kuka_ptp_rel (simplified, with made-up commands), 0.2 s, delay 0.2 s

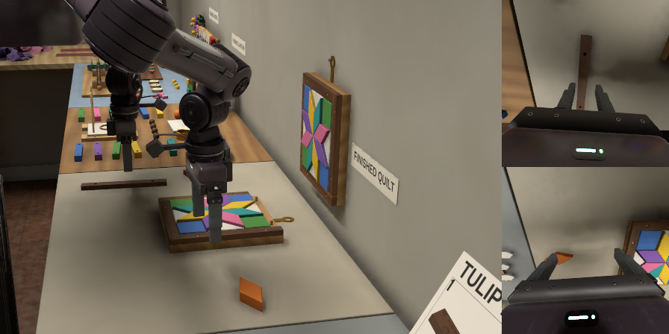R joints 49 62 -84 115 -68 -30 131, 324 -238 113, 1 0 -100, -9 100 0, 110. L joints 55 73 -116 122 -38 -37 -59, 209 277 63, 0 0 -100, -3 -100 0, 38. Torso joints 891. Base. Camera 151 -1359 600, 21 92 -32, 98 -22 1

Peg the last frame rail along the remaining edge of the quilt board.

R: PTP_REL {A1 -0.01, A2 0.03, A3 -0.01, A4 0.08, A5 -0.01, A6 -0.05, A7 0.05}
L: PTP_REL {A1 -0.17, A2 -0.11, A3 -0.10, A4 -0.21, A5 0.37, A6 0.00, A7 -0.21}
